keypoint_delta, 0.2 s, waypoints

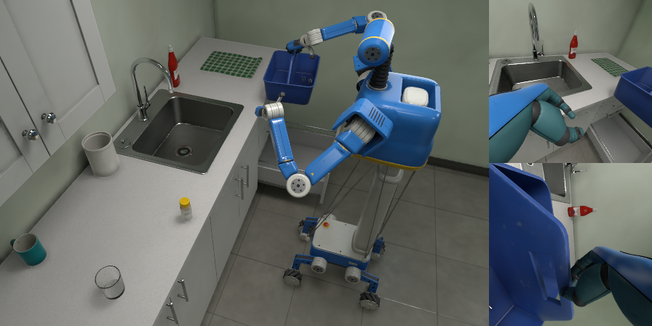R 274 1063 1940, 14 74 66, -98 1 20, 7, tips 14 36 124, 20 58 125, 4 58 125. L 114 1107 1427, 45 70 56, 87 -20 -44, 11, tips 15 -28 125, 15 -65 126, 6 -43 74. Base. Camera 2330, 0 71 71, 100 1 0

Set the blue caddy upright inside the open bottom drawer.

R596600558496498503510498501t499526488i500482492m500491496 L499500499498500501506499498t500500500i500500500m500500500 B500500500
